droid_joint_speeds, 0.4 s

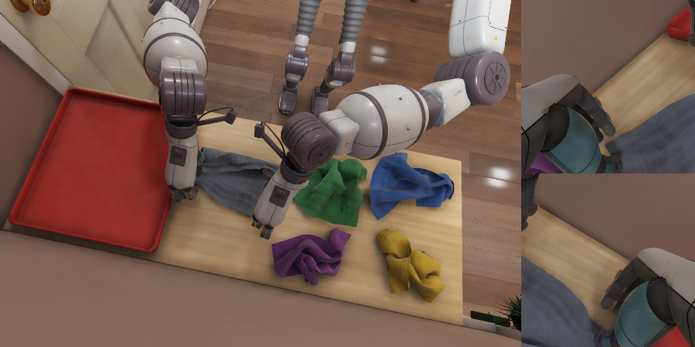R joints 62 40 -21 101 31 -84 30, 806 -352 46, -1 0 -100, 99 -14 -1, 30, tips 21 33 153, 30 83 154, 6 83 155. L joints 94 10 -67 80 35 -76 48, 855 -153 47, -1 0 -100, -97 25 1, 30, tips 21 -32 153, 30 -83 155, 6 -83 155. Torso joints 399. Base. Camera 980 -177 765, -29 -1 -96, -14 99 3

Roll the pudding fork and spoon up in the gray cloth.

[-0.02, -0.02, -0.01, -0.05, -0.02, 0.06, -0.01, 0.74, 0.000, 0.000, 0.000, 0.000, 0.000, 0.000, 0.000, 0.000, 0.000, -0.01, -0.05, -0.01, -0.10, -0.02, 0.06, -0.02, 0.75, 0.000, 0.000, 0.000, 0.000, 0.000, 0.000, 0.000, 0.000, 0.000, 0.000, 0.000, 0.000, 0.000]
